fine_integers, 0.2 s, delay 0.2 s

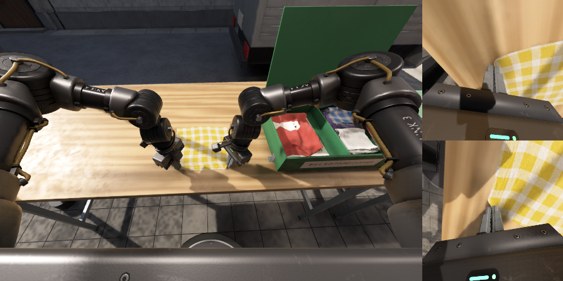R 441 -77 814, -5 13 -99, 84 54 3, 2. L 430 135 814, -4 -14 -99, 89 -46 3, 2. Base. Head 0 52. Camera 124 0 1373, 62 0 -79, 0 -100 0
44056,-7710,81424,-14575,-26589,-1440,195,43005,13481,81424,26015,15725,-1569,170,0,0,0,-3,9083

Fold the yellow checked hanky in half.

45043,-7730,83091,-15126,-26378,-1294,0,44016,13601,83057,25786,16189,-1491,198,-12,1,-2,-11,9083
